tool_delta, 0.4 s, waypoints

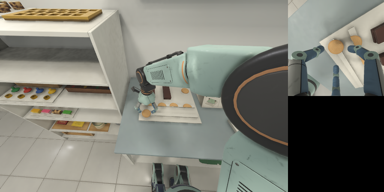R 15 499 324, 1 100 -1, 90 0 44, 70, tips 0 -43 147, 37 21 147, -37 22 146. Base. Camera 1400, 0 76 64, 100 0 0

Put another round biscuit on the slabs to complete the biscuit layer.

R500499554501501494501t500500500i501500500m500500500 B500500500
